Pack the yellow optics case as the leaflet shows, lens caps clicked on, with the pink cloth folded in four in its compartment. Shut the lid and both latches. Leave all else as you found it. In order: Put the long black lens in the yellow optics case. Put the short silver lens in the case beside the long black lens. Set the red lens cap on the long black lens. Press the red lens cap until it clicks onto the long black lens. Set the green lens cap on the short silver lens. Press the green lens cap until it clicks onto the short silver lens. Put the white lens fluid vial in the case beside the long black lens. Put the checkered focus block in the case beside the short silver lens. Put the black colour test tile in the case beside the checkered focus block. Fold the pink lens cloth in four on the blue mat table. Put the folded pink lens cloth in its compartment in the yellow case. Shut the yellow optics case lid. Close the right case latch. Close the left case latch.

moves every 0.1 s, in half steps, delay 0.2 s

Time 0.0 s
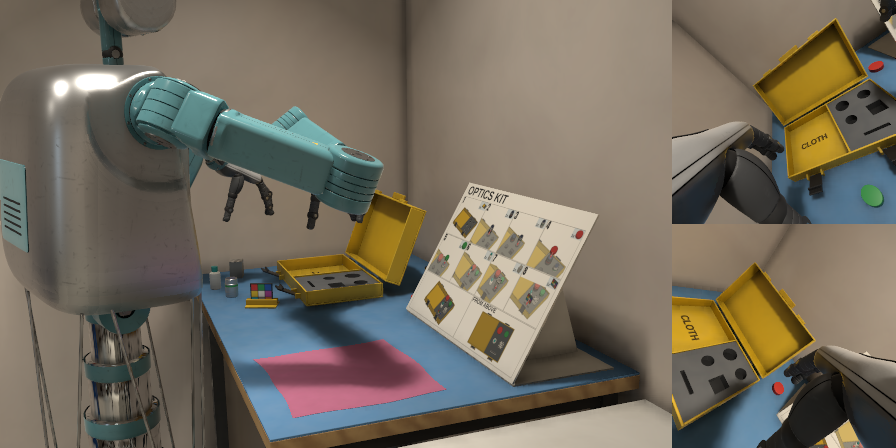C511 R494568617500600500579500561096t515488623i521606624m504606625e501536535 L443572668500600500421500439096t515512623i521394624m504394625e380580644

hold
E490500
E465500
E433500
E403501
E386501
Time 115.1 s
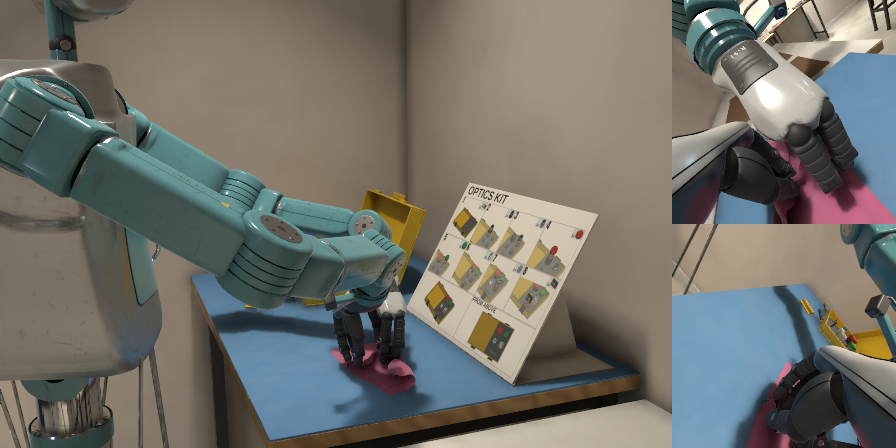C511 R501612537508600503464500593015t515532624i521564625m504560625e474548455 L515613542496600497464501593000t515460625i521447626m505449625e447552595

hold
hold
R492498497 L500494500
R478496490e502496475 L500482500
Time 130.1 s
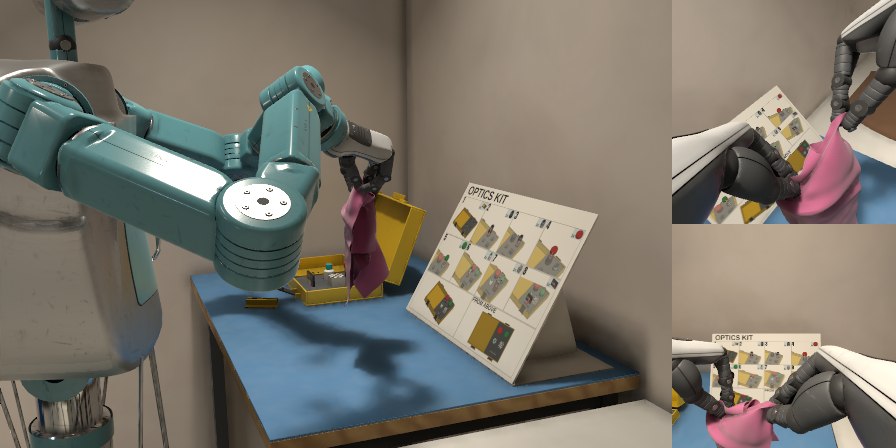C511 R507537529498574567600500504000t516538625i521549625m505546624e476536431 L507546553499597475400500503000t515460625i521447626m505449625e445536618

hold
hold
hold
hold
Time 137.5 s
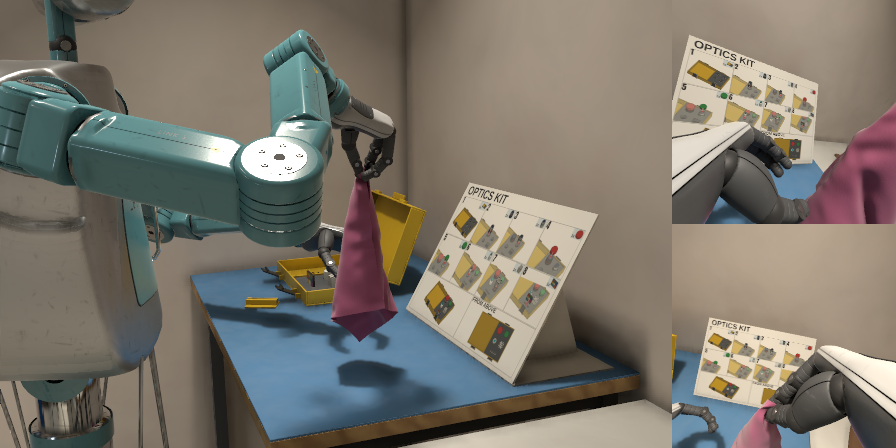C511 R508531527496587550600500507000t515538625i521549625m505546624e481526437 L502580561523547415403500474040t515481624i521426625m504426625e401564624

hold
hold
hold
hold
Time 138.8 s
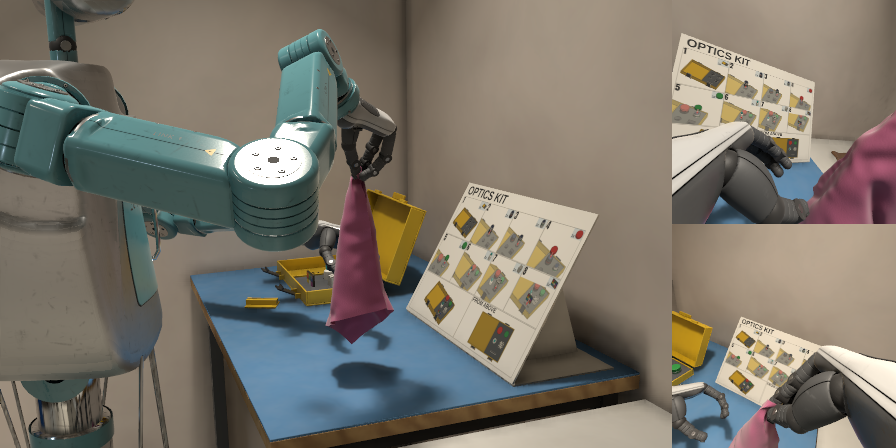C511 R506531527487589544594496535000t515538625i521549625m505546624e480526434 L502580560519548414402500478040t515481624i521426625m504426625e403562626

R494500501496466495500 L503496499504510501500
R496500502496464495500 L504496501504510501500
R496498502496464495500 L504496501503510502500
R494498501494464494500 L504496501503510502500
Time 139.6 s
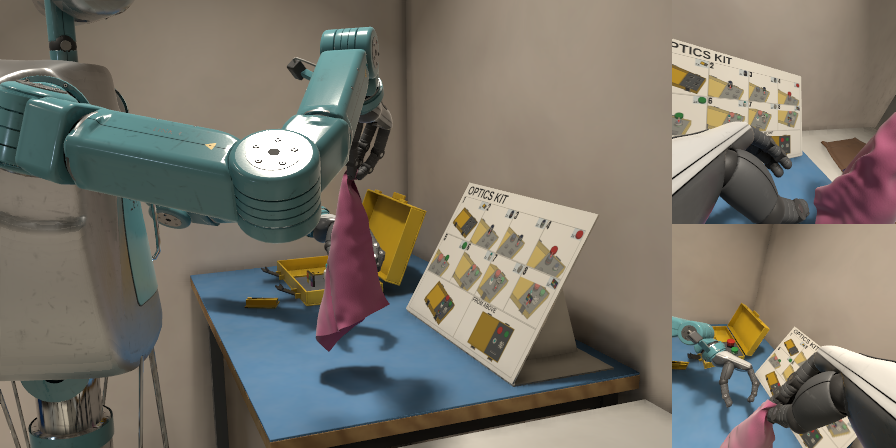C511 R504531527475593527562494578000t515539625i521549625m505546624e481524434 L503578561507552415400500492040t515481624i521426625m504426625e409558628

R494498501494464494500 L504496501503510499500
R494498501493466496500 L503496499503510499500
R494498501495466497500 L503494499503508499500
R493500503496464495500 L503496499503506499500
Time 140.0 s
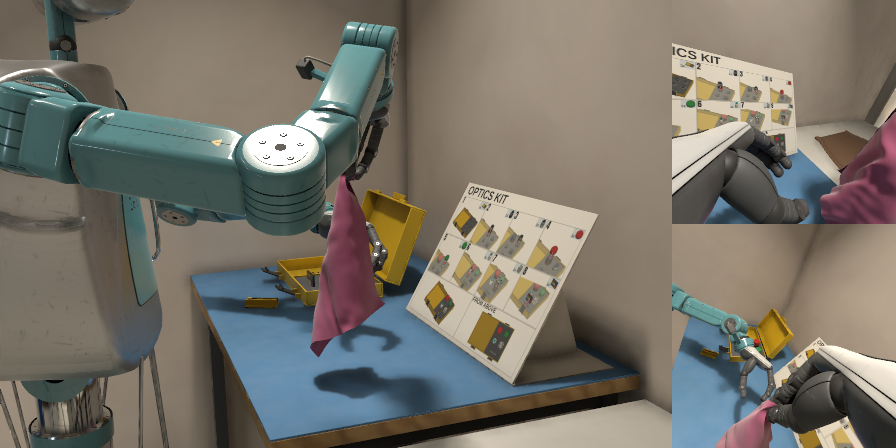C511 R503531527473595517539495592000t514539625i521549625m505546624e482523439 L504578561500555416400500500040t515481624i521426625m504426625e412557628

R493498503496464495500 L503498499502506501500
R494498501494466494500 L502498501502506501500
R494500501494468494500 L502498501502504501500
R494500501496474495500 L502498501503502499500
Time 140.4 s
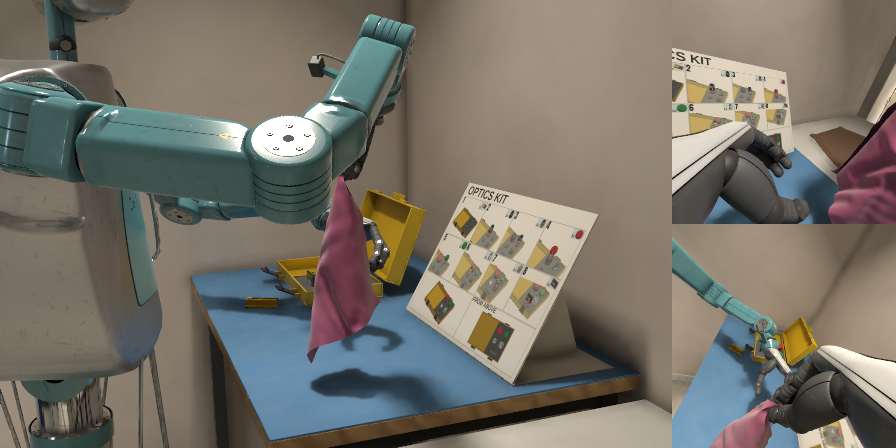C511 R501531527473596507513497599000t514539625i521549625m505546624e484521445 L504577561495556417400500506040t515481624i521426625m504426625e415556628

R497500501497482498500
L500500500500502500500
R500500500500498500500
hold
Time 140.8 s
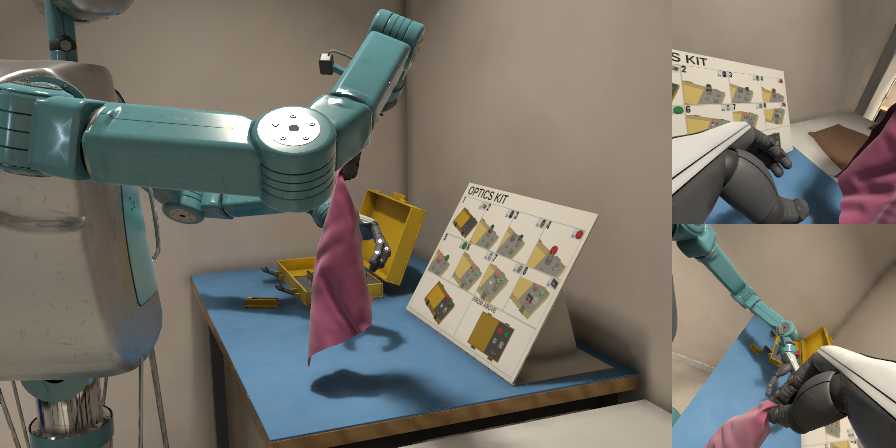C511 R500531526476597499494500600000t513539625i522549625m505546624e485519450 L504577561494557418400500508040t515481624i521426625m504426625e416556628

hold
hold
hold
hold
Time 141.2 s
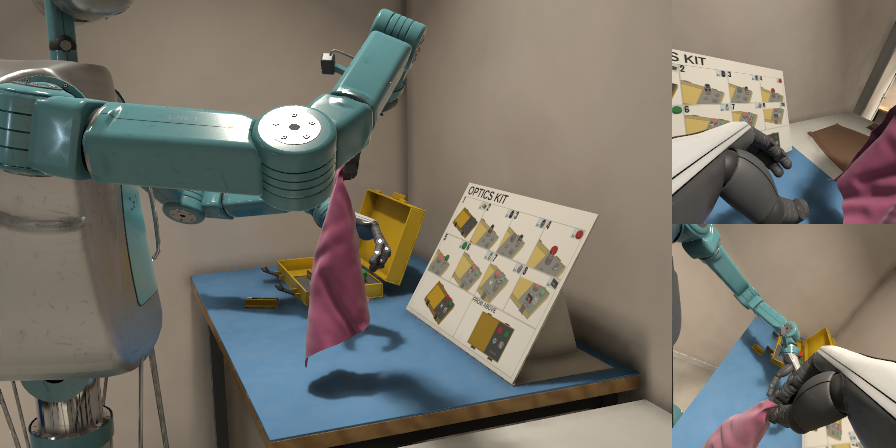C511 R500531526476597498493500600000t513539625i522549625m505546624e485519450 L504577561493557418400500509040t515481624i521426625m504426625e416556627

hold
hold
hold
hold
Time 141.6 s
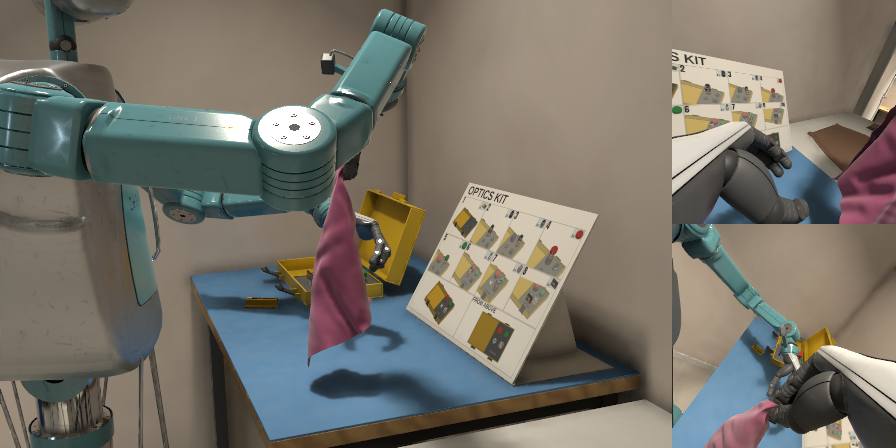C511 R500531526476597498493500600000t513539625i522549625m505546624e485519450 L504577561493557418400500509040t515481624i521426625m504426625e416556627

hold
hold
hold
hold
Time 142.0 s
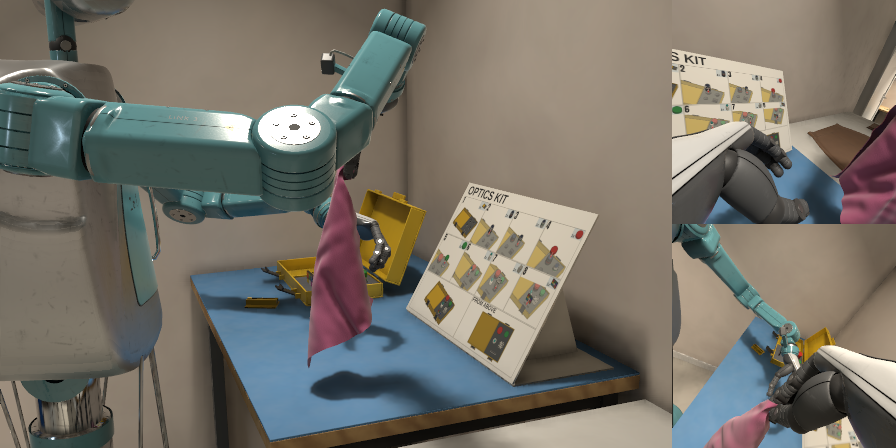C511 R500531526476597498493500600000t513539625i522549625m505546624e485519450 L504577561493557418400500509040t515481624i521426625m504426625e416556627

hold
hold
hold
L505502489498504496500t500495500i500504500m500504500
L510504473496510492500t500490500i500510500m500510500
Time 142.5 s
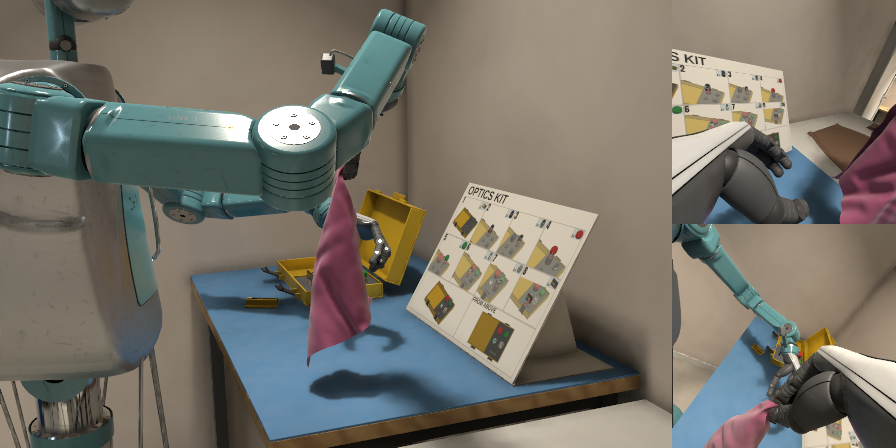C511 R500531526476597498493500600000t513539625i522549625m505546624e485519450 L504577561493557418400500509040t515481624i521426625m504426625e416556627

L515506455491516489500t500497500i500502500m500501500
L518510440487520484500t501489498i500507499m500503499
L520512434486524481500t500498500i500504500m500504500
L519510438485524483500t500497500m500505500
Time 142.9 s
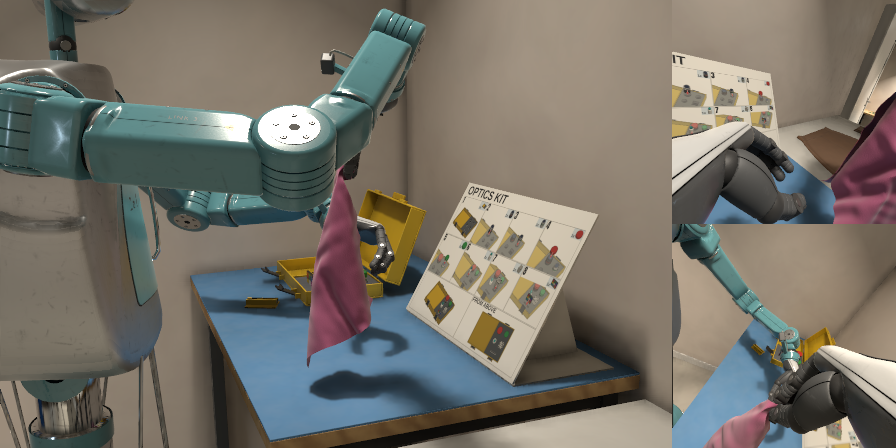C511 R500531526476597498493500600000t513539625i522549625m505546624e485519450 L507577554489553416402507517028t515475624i521432625m504431625e419559623

L515508452489516488500t499499501i500503500m500504500
L506510466494510491500t500495499i500504499
L502510472t501485496i500510497m500505498
L499512473t500499500i500501500m500501500
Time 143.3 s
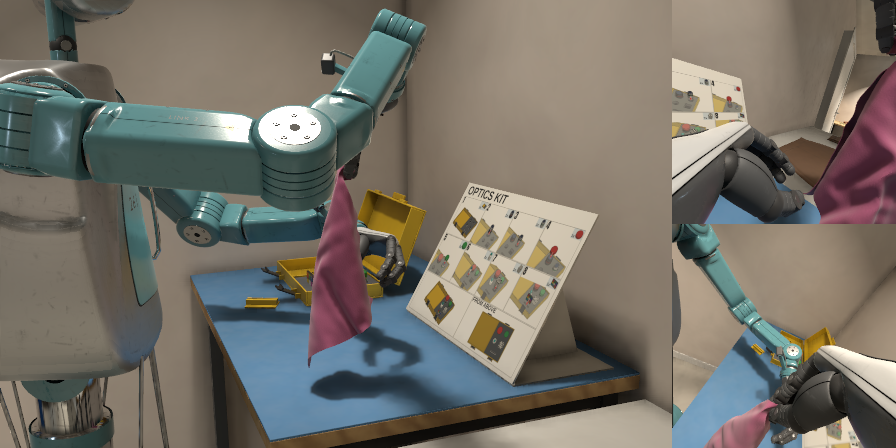C511 R501531526476597498493500600000t513539625i522549625m505546624e485519450 L510579542482547414407520530019t515470624i521437625m504436625e427564610

L496514473t501493498i500504499m500503499
L495514475t499507502i500495502m500499501
L494512477i500496501m500499501
L494512479
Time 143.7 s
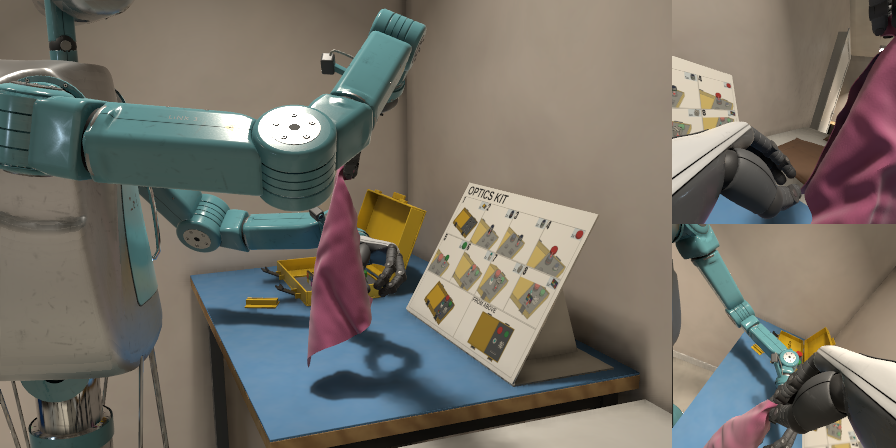C511 R500531526476597498493500600000t513539625i522549625m505546624e485519450 L510582536482547414407521531008t516463622i521442624m504439624e428566606

L497508486
hold
hold
hold
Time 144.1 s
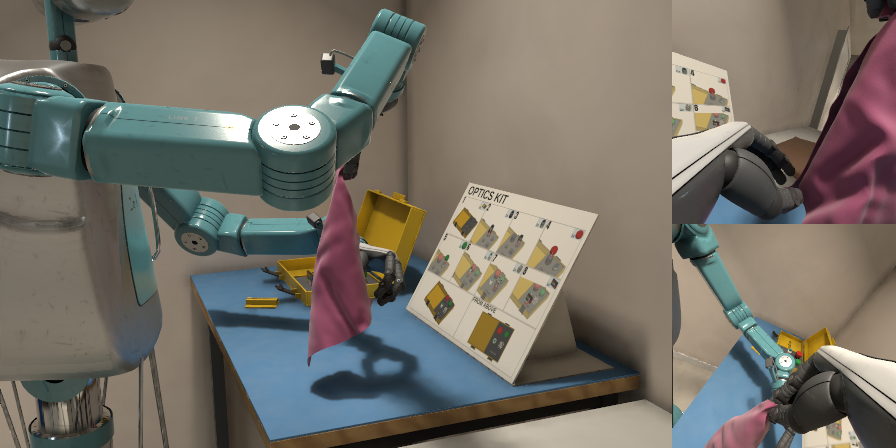C511 R500531526476597498493500600000t513539625i522549625m505546624e485519450 L509584532482547414407521531016t515468624i521437625m504437625e428567603

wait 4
L499500497t500498500i500502500m500503500
L498500496t500496500i500504500m500505500
L498500496i500504500m500505500
Lt500496500i500505500m500505500
Lt500496500i500505500m500505500
Li500505500m500505500
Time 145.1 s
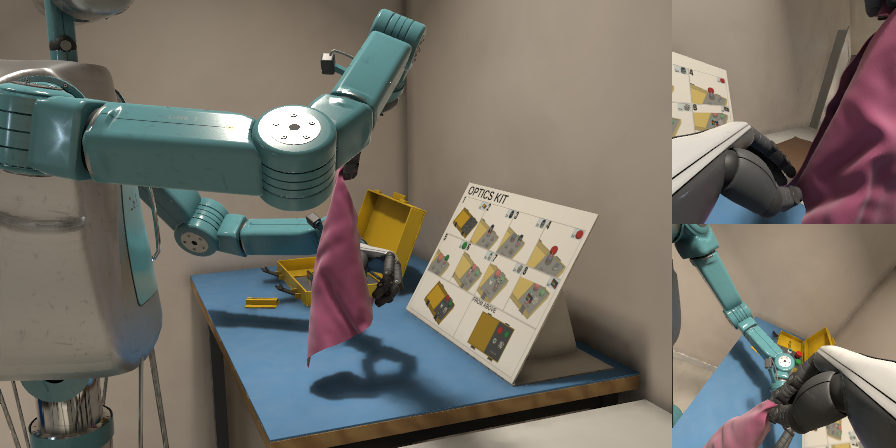C511 R500531526476597498493500600000t513539625i522549625m505546624e485519450 L508584532482547414407521531010t515466624i521440625m504441625e427567603

Lt500496500i500505500m500505500
Lt500496500i500505500m500506500
Li500505500m500506500
Lt500496500i500506499
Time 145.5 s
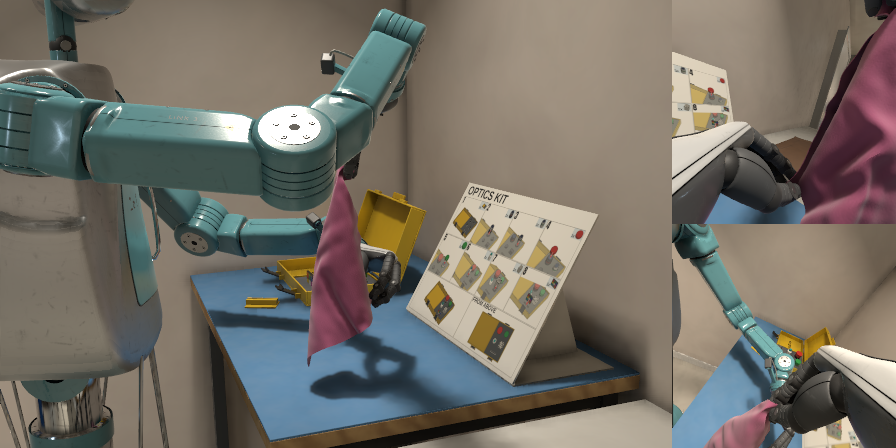C511 R500531526476597498493500600000t513539625i522549625m505546624e485519450 L508584532482547414407521531001t515462624i521445625m504446626e427567603

Lt500494500m500503499
Lt500493499
Lt501489496i499508497m500505497
Lt502479491i498515494m501508496
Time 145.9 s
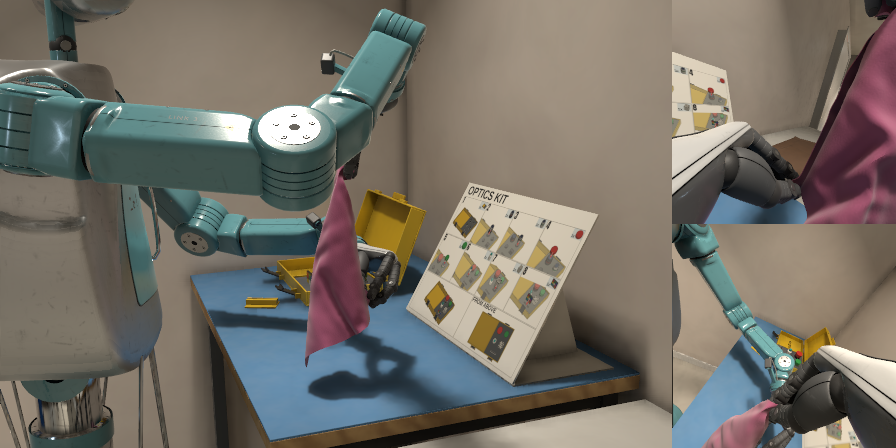C511 R500531526476597498493500600000t513539625i522549625m505546624e485519450 L508584532482547414407521531000t515461625i522449626m504451626e427567603

Lt504470486i497520491m501511494
hold
Li496516492m500509495
Lt504472487
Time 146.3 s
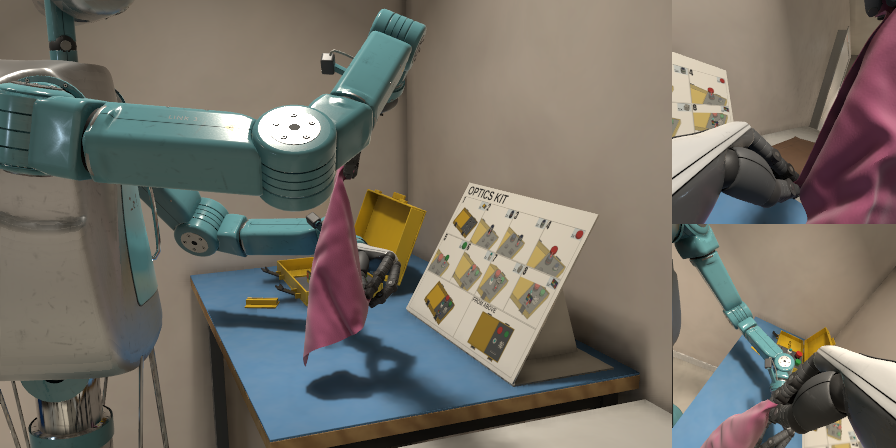C511 R500531526476597498493500600000t513539625i522549625m505546624e485519450 L508584532482547414407521531000t514460625i523453625m505453625e427567603

hold
hold
hold
hold
